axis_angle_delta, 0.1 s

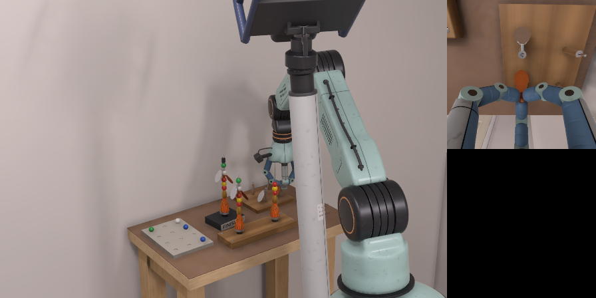R 538 -212 46, 0 0 -100, 86 -50 0, 6, tips 0 -11 133, 9 5 134, -9 6 133. Base. Camera -991 1041 937, 77 -53 -36, -57 -82 -2

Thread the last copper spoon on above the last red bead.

position: 0.0 0.0 0.1; gripper: 0.0; thumb: 0.0 0.2 -0.2; index: -0.3 -0.1 -0.4; middle: 0.4 -0.2 -0.4
